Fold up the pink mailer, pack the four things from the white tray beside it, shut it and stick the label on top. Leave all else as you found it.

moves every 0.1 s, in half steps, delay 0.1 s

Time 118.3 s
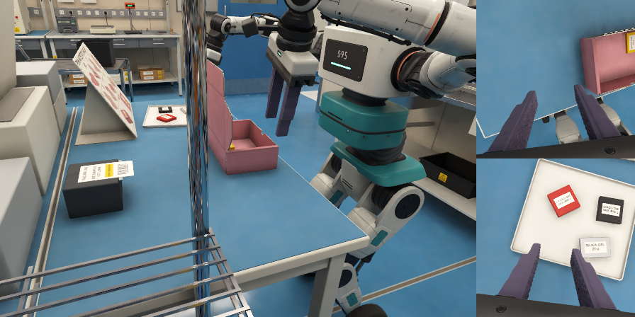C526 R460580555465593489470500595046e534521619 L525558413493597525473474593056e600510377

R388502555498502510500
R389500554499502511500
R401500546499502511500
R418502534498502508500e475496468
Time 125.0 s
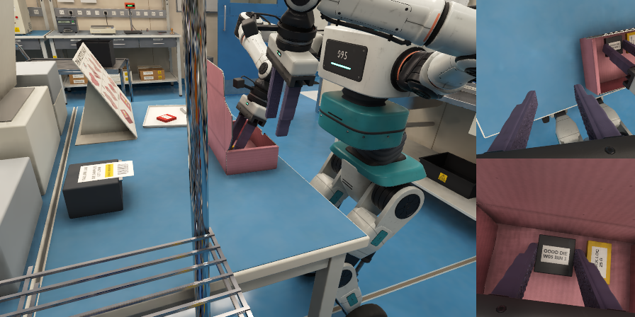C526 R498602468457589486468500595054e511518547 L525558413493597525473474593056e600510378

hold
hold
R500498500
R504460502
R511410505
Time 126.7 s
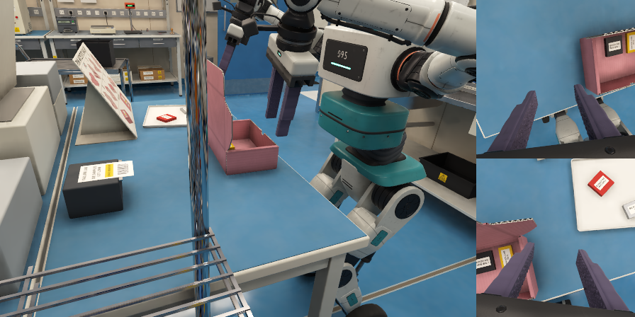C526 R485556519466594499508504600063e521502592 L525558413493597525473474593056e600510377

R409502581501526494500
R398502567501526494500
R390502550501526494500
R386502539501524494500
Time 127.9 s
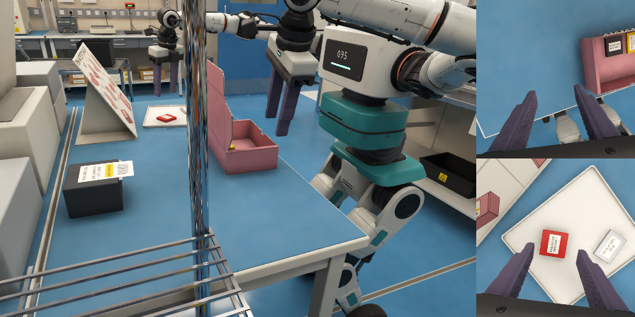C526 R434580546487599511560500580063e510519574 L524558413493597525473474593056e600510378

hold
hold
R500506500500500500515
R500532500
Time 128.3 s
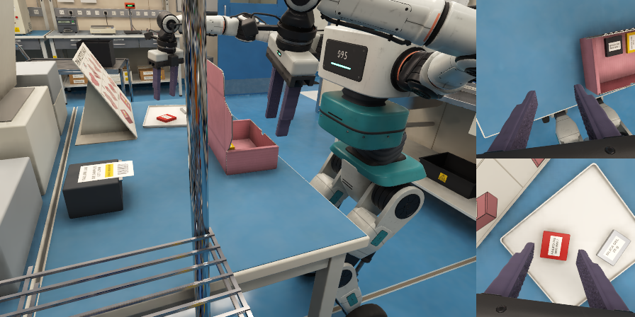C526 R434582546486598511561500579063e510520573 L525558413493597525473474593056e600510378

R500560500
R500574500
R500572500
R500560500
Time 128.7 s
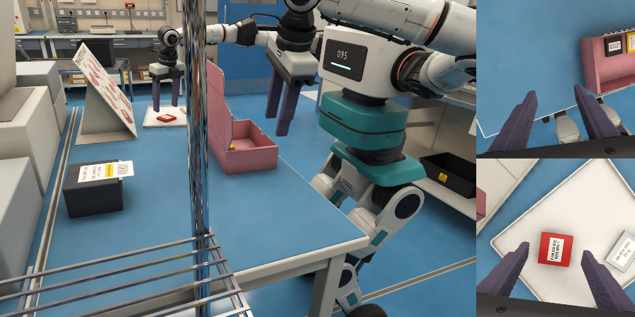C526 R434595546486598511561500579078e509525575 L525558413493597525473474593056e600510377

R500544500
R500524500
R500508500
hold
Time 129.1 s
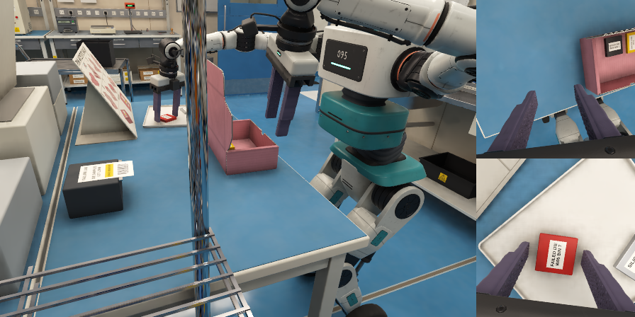C526 R434603546486598511561500579078e509530575 L525558413493597525473474593056e600510378

hold
R500500500500500500470
hold
hold
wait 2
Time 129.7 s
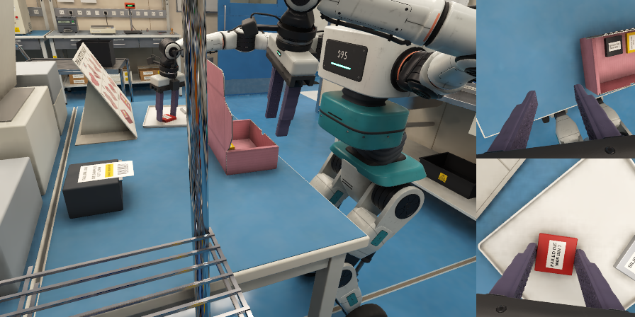C526 R434603546486598511561500579055e509530575 L525558413493597525473474593056e600510378

hold
R500500500500500500493
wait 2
R502448501e504468502
R509402500500498500500
R540416495500488500500
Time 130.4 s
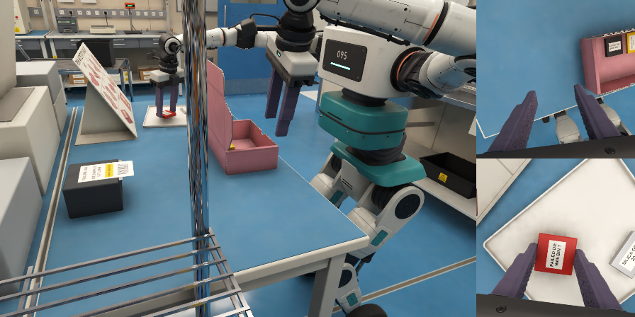C526 R434595546486598511561500580055e509527575 L524558413493597525473474593056e600510378

R570462491501480498500
R591484490501476498500
R607486484499472497500
R618488480499470497500
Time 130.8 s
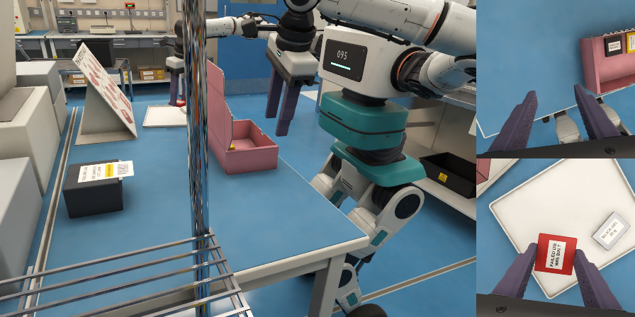C526 R450586544484598509547500588055e514519588 L524558413493597525473474593056e600510378

R620490479499468497500
R619490472500468496500e526490543
R617488462500466496500e518486524
R605488446501466498500
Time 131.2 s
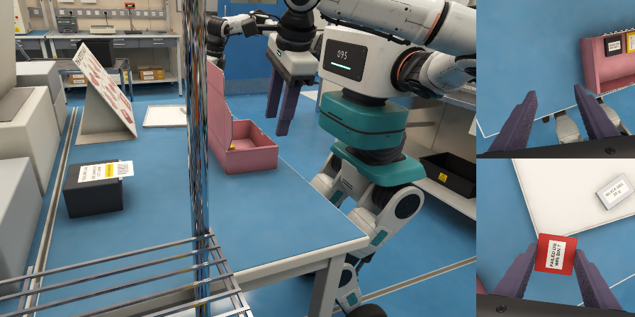C526 R476583538482598505525500597055e521517602 L525557414493597525473474593056e600510378

R588488422501466498500
R573490402500466496500
R562490392499466497500e470476422
R556488389498466499500e474474415
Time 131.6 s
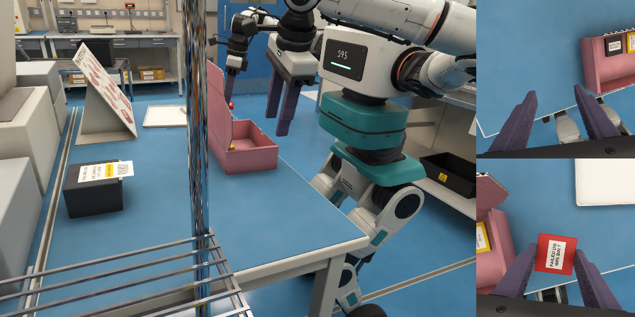C526 R495581520483598501499499600055e519514596 L525558413493597525473474593056e600509377

R555488389498468499500e477480408
R552496394498470499500e482488407
R546510402498472499500e485498414 L500500500
R532540427498478499500e488514432
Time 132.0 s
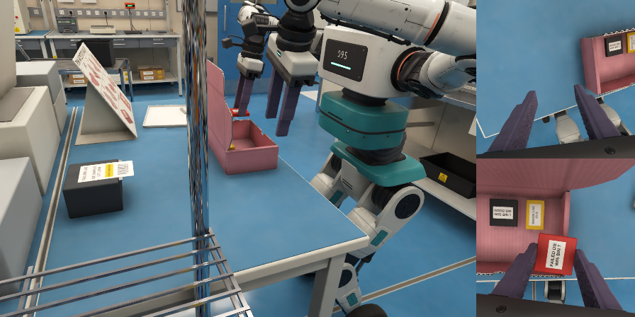C526 R506579496483599497475499597055e513509576 L525558413493597525473474593056e600509378

R514584465
R502606492
R499598502
R499568502
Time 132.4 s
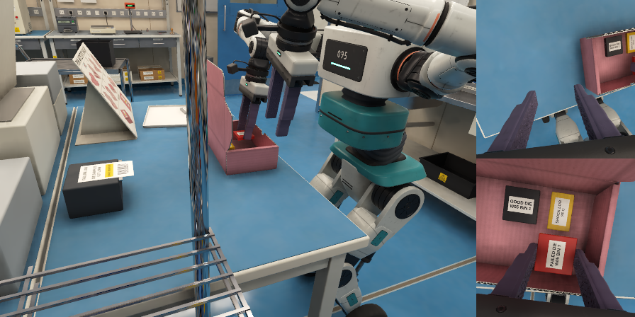C526 R509597489484599495468500595055e510516565 L525558414493597525473474593056e600510377

R501530503500498500500
R501506503
R499502502500500500500
hold
R499502502500500500510
R499502502500500500509
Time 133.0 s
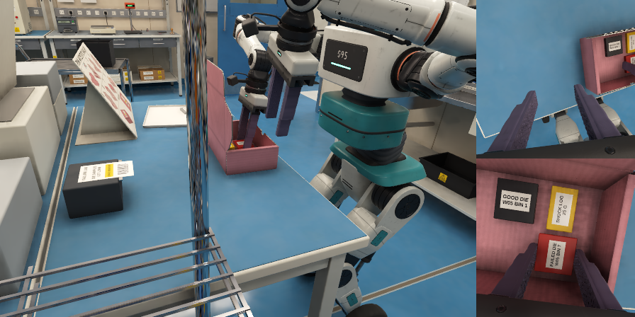C526 R509603489484599495467500595055e509520565 L525558413493597525473474593056e600510377

hold
hold
hold
hold
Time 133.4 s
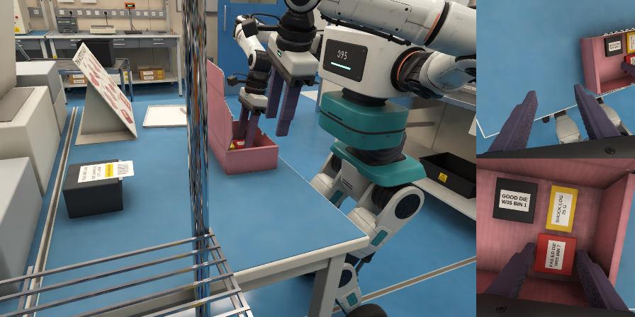C526 R509604489484599495467500595064e509521565 L525558413493597525473474593056e600510377

R500478500
R499430497
R496398503
R487392518e517446530
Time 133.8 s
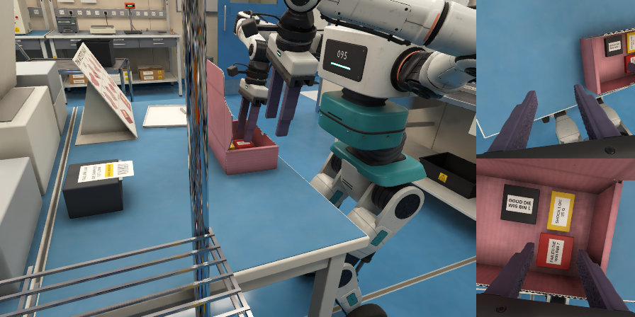C526 R509593489484598494467500595064e510517566 L525558413493597525473474593056e600510377

R469414543
R450452569
R437484587
R433500595
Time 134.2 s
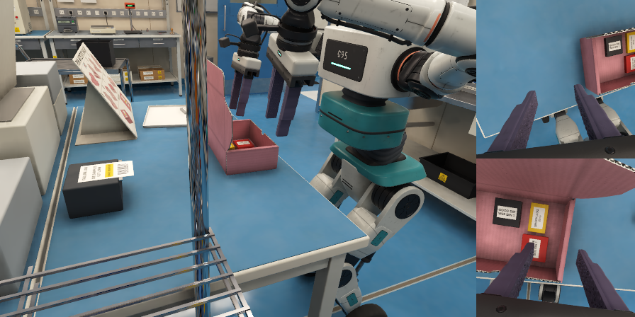C526 R501578500484598494467500595064e513510577 L525558413493597525473474593056e600510377

R433506595502498501500
R432506592e525518574
R432506592e527512564
R433504595
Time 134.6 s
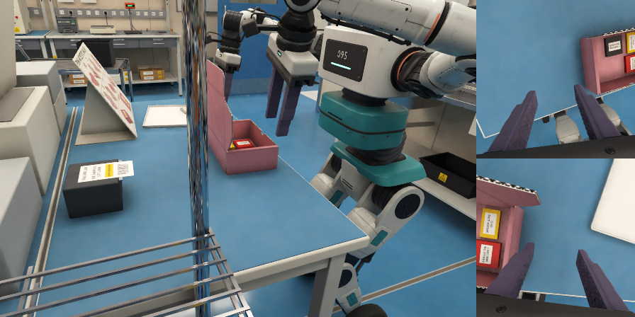C526 R486579521484599494466500594064e518515595 L525558413493597525473474593056e600510377

R433504595
R433506595
R432506594502498501500
R432504592
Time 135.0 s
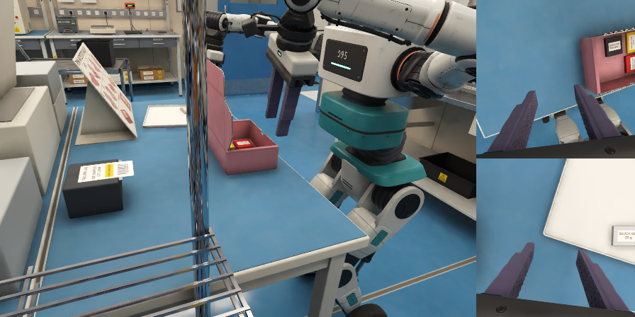C526 R471580543484599494466500594064e524519607 L525558413493597525473474593056e600510377

R434504593
R433504595e511502514
R437504587
R446502572
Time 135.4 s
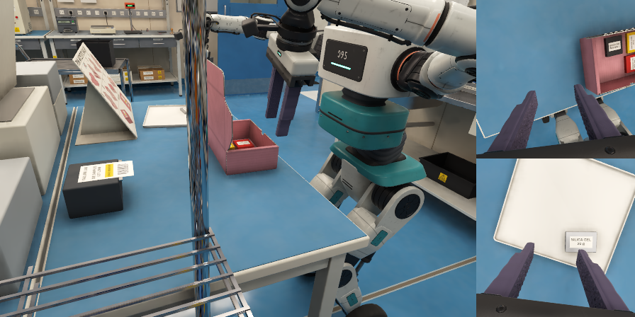C526 R456581564484599494465500594064e527522612 L525558413493597525473474593056e600510377

R464504549
R484502521
R496500503
hold
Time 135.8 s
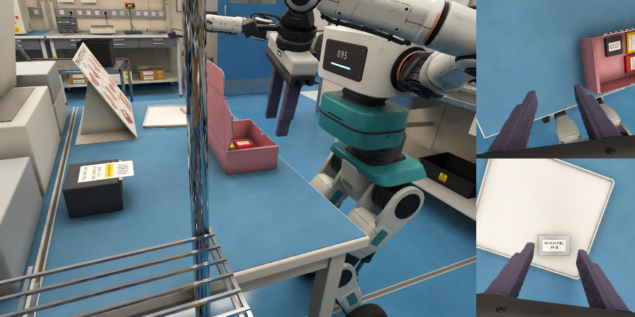C526 R450582573484599494465500594064e527523612 L525558413493597525473474593056e600510378

R501498498500498500500
hold
R500500500
R500516500500500500528
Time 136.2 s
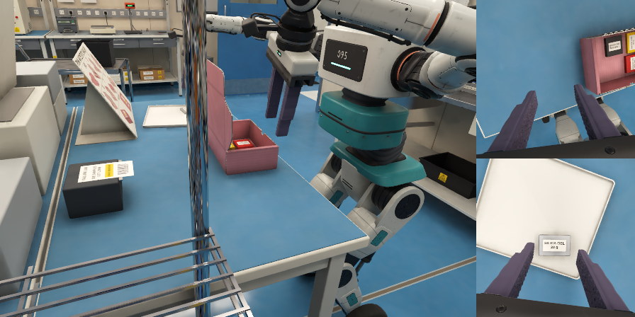C526 R450581573484599494465500594064e527523612 L525558413493597525473474593056e600510377

R498546499
R498568499
R500574500
R499566502
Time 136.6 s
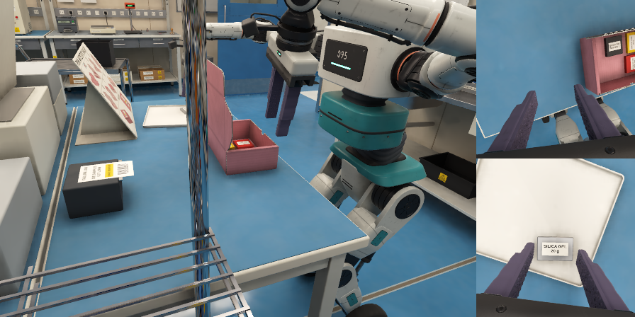C526 R450592572484599494465500593064e527526612 L525558413493597525473474593056e600510377

R499554502
R500536500
R500516500
hold
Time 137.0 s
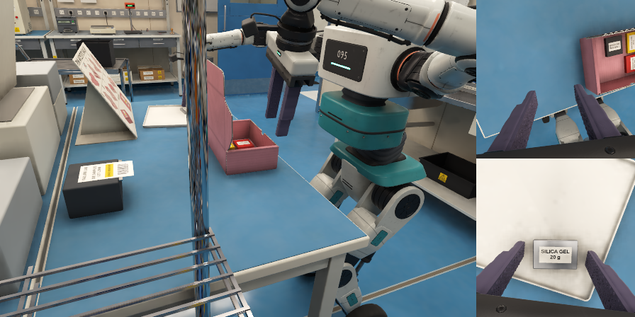C526 R450603572484599494465500594092e526530613 L525558413493597525473474593056e600510377

R500500500
hold
hold
hold
R500500500500500500467
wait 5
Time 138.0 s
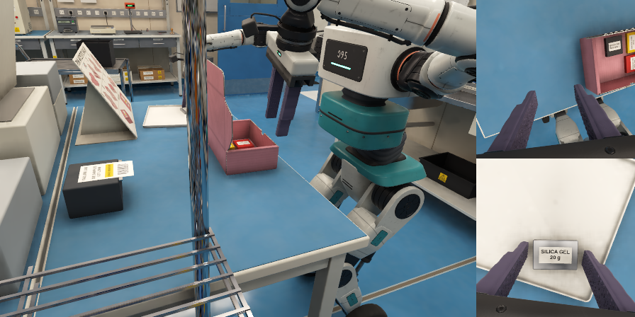C526 R450603573484599494465500594070e526530613 L525558413493597525473474593056e600510377

hold
hold
R500500500500500500492
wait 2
R501448498
R503396495
R513382482e501456494
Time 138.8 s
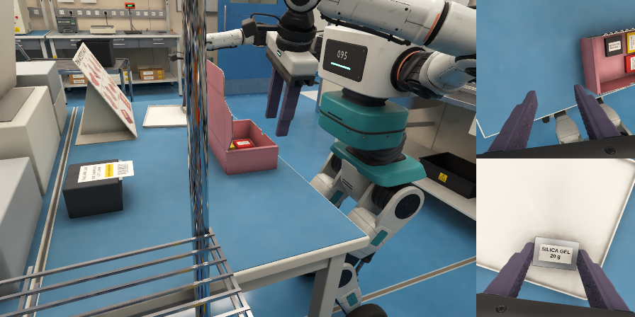C526 R450599572484599494465500594065e527529613 L524558414493597525473474593056e600510377

R523396465
R541430437
R557468412500502500500
R564490402
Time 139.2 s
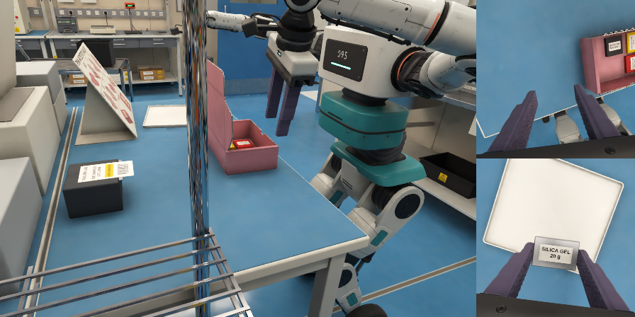C526 R455577564484598494465500594065e527521612 L525558413493597525473474593056e600509378

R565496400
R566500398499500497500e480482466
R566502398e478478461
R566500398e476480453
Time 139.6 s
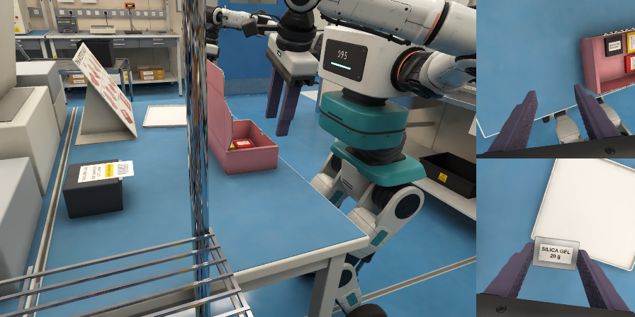C526 R469575542483598495466499594065e524518606 L525558413493597525473474593056e600510378

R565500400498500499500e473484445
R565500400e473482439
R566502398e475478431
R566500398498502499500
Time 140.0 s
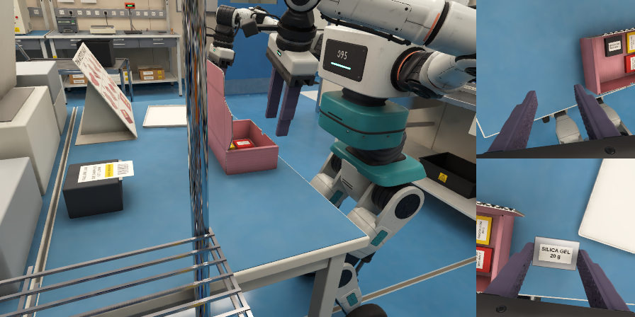C526 R484575519483598495466499594065e518513594 L525557413493597525473474593056e600509378

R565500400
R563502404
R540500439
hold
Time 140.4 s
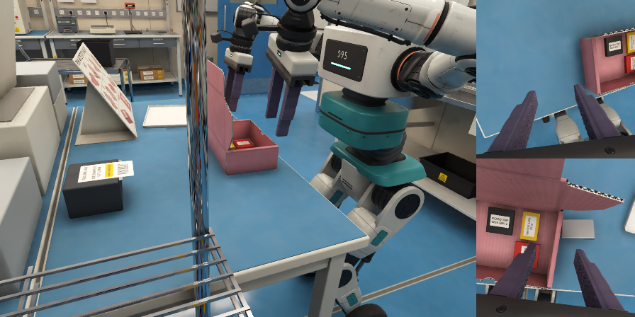C526 R498575497483598495467499594057e513509576 L525558413493597525473474593056e600509378

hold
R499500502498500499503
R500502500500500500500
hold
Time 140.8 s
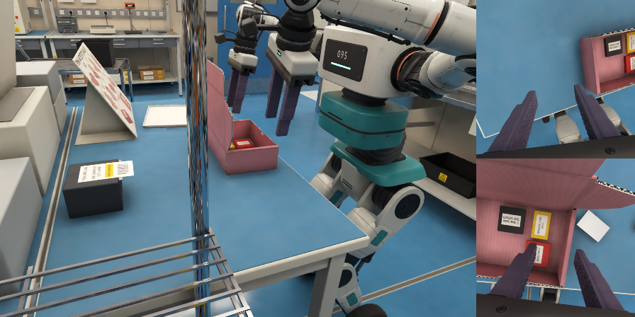C526 R500575495484599494467500594057e513509574 L525558414493597525473474593056e600510378

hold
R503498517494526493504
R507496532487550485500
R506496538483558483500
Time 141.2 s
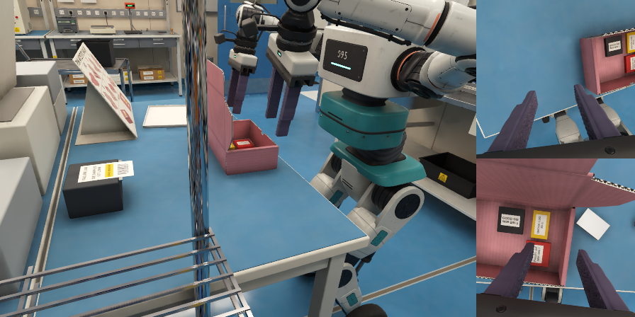C526 R500575496485599494475502597064e513509575 L525558413493597525473474593056e600510377

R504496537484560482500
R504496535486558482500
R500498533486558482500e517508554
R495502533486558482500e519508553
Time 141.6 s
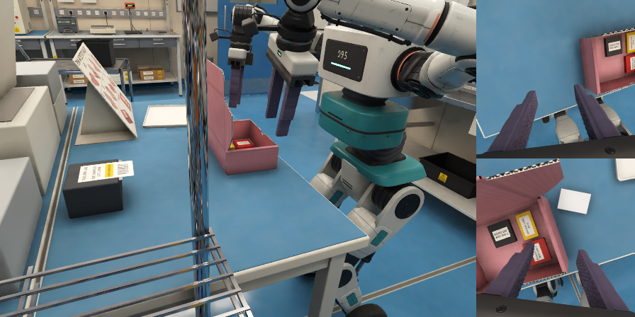C526 R501574504494599487521514597064e515512588 L525558413493597525473474593056e600510377

R490504531486558482500
R486506531486558482500
R482508529484558482500
R479510526483558483500
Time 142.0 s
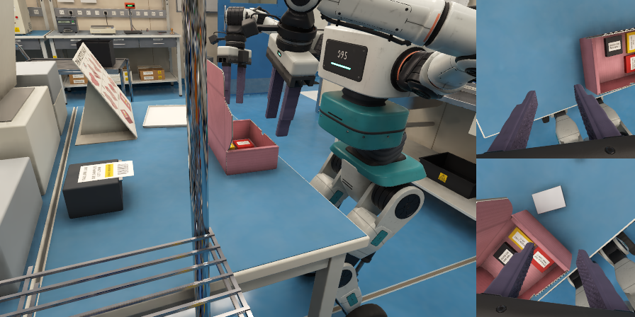C526 R499575511499597477563518575064e520515599 L525558413493597525473474593056e600510377

R475514521485558484500
R471518515486558482500
R467522509486558482500e514512522
R463528498485558484500
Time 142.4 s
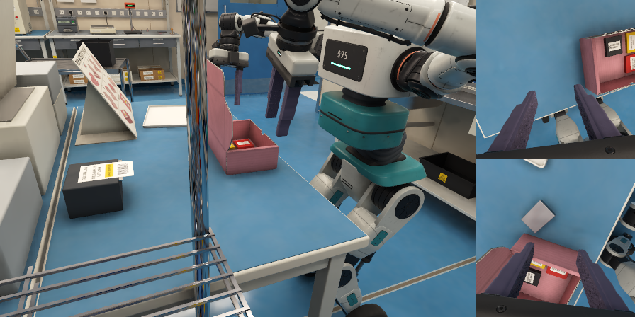C526 R494578516499594466592515537064e524520608 L525558413493597525473474593056e600510377

R460534490485558484500
R460538486487556485500
R463534485488548488500
R478520490493528492500
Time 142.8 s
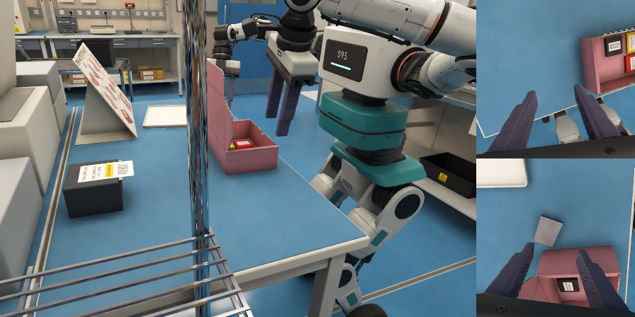C526 R485586515493590458600504493064e525524610 L525558413493597525473474593056e600510378

hold
hold
R502500501500500500500
R499506497
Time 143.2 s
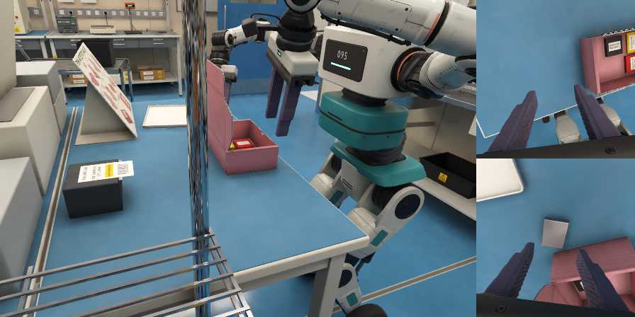C526 R482588513491589456598500481064e524525609 L525558413493597525473474593056e600510378

R493534486
R489562477
R491568482e483516479
R494558493
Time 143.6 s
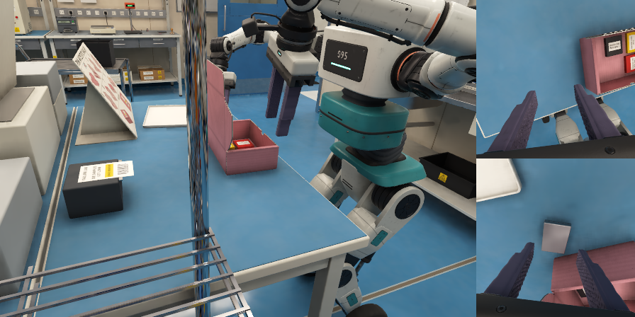C526 R481595511492589456598499480064e522527606 L525558413493597525473474593056e600510378

R499532497
hold
hold
hold
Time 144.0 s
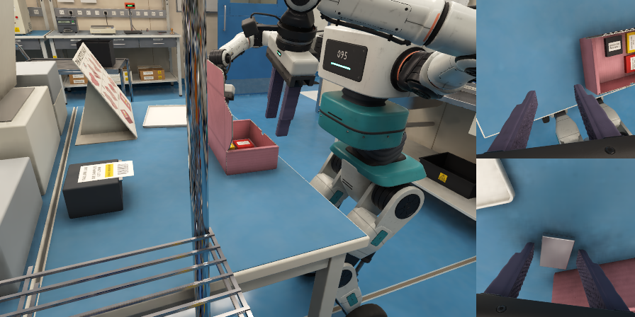C526 R481603510492589456598500480064e521529605 L525558413493597525473474593056e600510378

R500500500499502502470
hold
R500500500500500500500
hold
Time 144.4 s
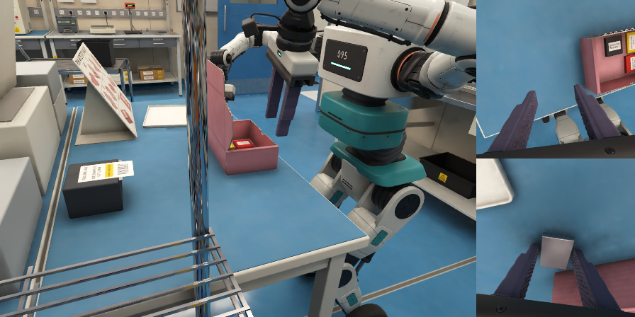C526 R481603510490589456598500480043e521529605 L525558413493597525473474593056e600510378

hold
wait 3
R516460514500496500500
R531422528500492500500
R543410531500486500500
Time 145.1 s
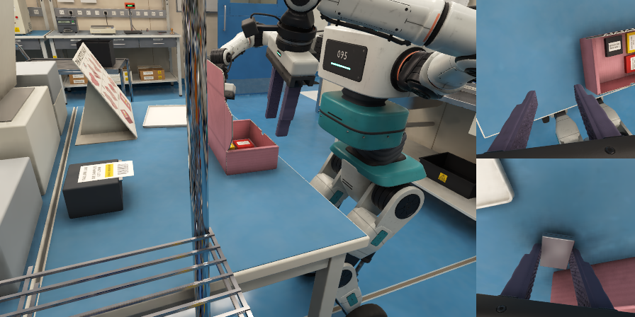C526 R482600511491589455598500481042e522528607 L524558413493597525472474593056e600510377

R552416522501478498500
R557426496501472498500
R562440467501470498500e491472482
R558462437501470498500e472470456
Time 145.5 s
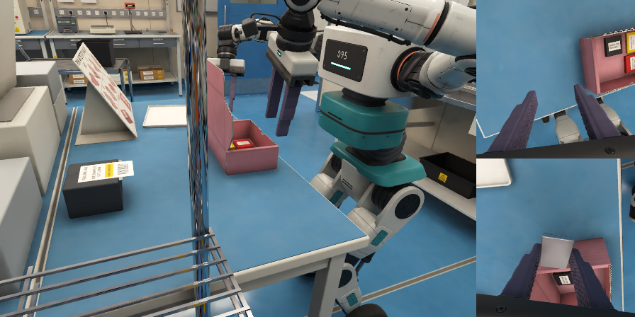C526 R492582514497589454600501496042e527524613 L525558414493597525473474593056e600510378

R548480417500474500500e461474437
R542492407500478500500
R540496406498482499500
R535502406498484499500
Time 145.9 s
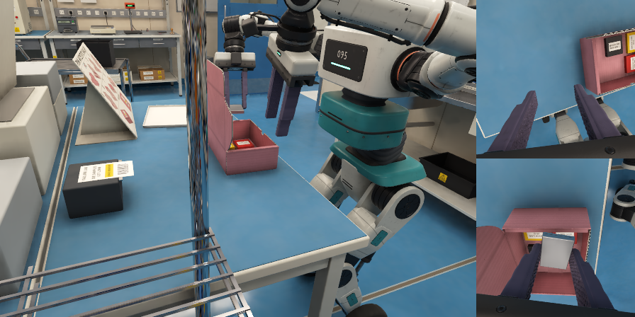C526 R504576497507589456599500516042e519518599 L525558413493597525473474593056e600509378

R534504405498486499500
R533506403497488501500
R531510406499488502500e481494409
R528532418499490502500e486502421
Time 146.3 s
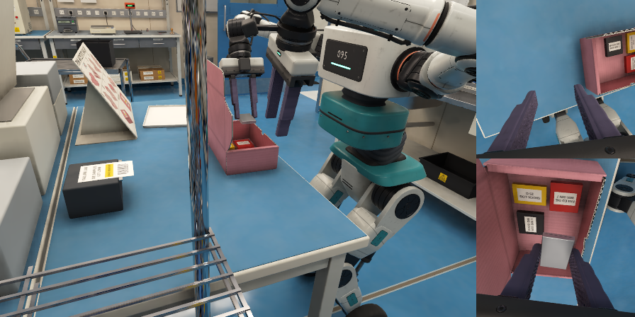C526 R511577476513589457596500527042e512517580 L525558413493597525473474593056e600509378

R523556433497494501500e489520435
R512580459e490536460
R504592482498500499500e492538479
R500584496e494540490
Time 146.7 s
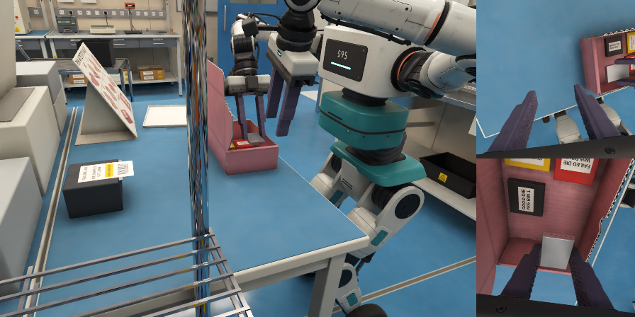C526 R516588461515589457595500532042e509520565 L525558413493597525473474593056e600509377

R500566500e495532496
R499538502e498518495
hold
hold
